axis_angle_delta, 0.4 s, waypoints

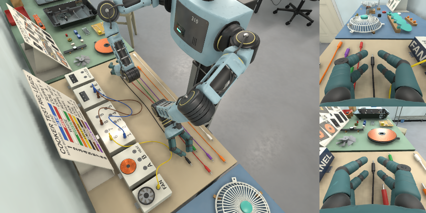R 329 -336 49, 1 -91 -42, -100 -1 0, 20, tips 19 -18 131, 19 18 131, -19 18 131, -19 -18 131. L 317 315 50, -1 91 -42, 100 1 0, 20, tips 19 18 131, 19 -18 131, -19 -19 131, -19 18 131. Base. Camera 664 572 912, -36 -48 -80, -83 55 4

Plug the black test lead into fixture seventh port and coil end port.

right position: -0.2 -1.1 -2.2; rotation: 0.83 -0.21 -0.52 0.1; index: 0.0 0.0 0.0; middle: 0.0 0.0 0.0; ring: 0.0 -0.1 0.0
left position: 0.1 1.2 -2.2; rotation: -0.36 -0.15 -0.92 0.4; gripper: 2.1; thumb: 0.0 0.0 0.1; index: 0.0 0.0 0.0; middle: 0.0 0.0 0.0; ring: 0.0 0.1 0.0
base: 0.0 0.0 0.0
